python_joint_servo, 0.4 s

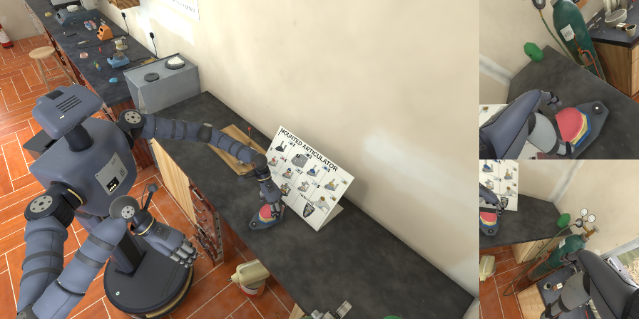R joints 92 54 -66 127 -109 98 -113, 473 -189 1169, 0 0 -100, 100 0 0, 96, tips 15 -12 123, 21 106 124, 4 106 125, -13 107 122, -28 104 102. L joints 62 34 -58 67 73 -59 -17, 685 197 937, 1 0 -100, -76 65 -1, 75, tips 14 -1 125, 24 -91 126, 6 -92 126, -10 -41 63, -22 -40 57. Torso joints 738. Base. Camera 780 -496 1973, -21 65 -73, 95 30 -1
right.servo_j([1.603, 0.938, -1.146, 2.209, -1.904, 1.705, -1.969])
right.gripper.move(0.096)
right.move_thumb(0.015, -0.012, 0.123)
right.move_index(0.021, 0.106, 0.124)
right.move_middle(0.004, 0.106, 0.125)
right.move_ring(-0.013, 0.107, 0.122)
right.move_little(-0.028, 0.104, 0.102)
left.servo_j([1.085, 0.587, -1.006, 1.167, 1.273, -1.023, -0.305])
left.gripper.move(0.075)
left.move_thumb(0.014, -0.001, 0.125)
left.move_index(0.024, -0.091, 0.126)
left.move_middle(0.006, -0.092, 0.126)
left.move_ring(-0.010, -0.041, 0.063)
left.move_little(-0.022, -0.040, 0.057)
torso.move(0.738)
base.move(0.000, 0.000, 0.000)

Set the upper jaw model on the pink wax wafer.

right.servo_j([1.607, 0.937, -1.144, 2.206, -1.900, 1.708, -1.972])
left.servo_j([1.016, 0.839, -0.973, 1.473, 1.347, -1.054, -0.269])
left.gripper.move(0.076)
left.move_thumb(0.015, -0.001, 0.125)
left.move_ring(-0.010, -0.040, 0.065)
left.move_little(-0.022, -0.040, 0.059)
torso.move(0.736)
